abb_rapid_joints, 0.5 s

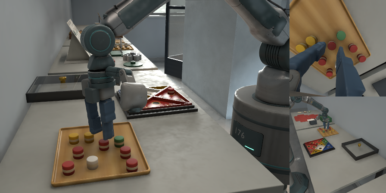R joints 0 46 78 5 58 -28, 680 15 58, -3 8 -100, -42 90 8, 35. Torso joints 106. Base. Camera 854 653 394, -38 -86 -33, -91 41 0
MoveAbsJ [0.3,46.2,77.7,5.1,57.7,-28.2], vmax, fine, tool0;
g_MoveTo 35.0;
Set_torso [105.6];
Set_base [0.0,0.0,0.0];

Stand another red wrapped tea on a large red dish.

MoveAbsJ [0.6,48.2,78.4,5.3,55.1,-28.7], vmax, fine, tool0;
Set_base [0.0,-0.1,0.0];
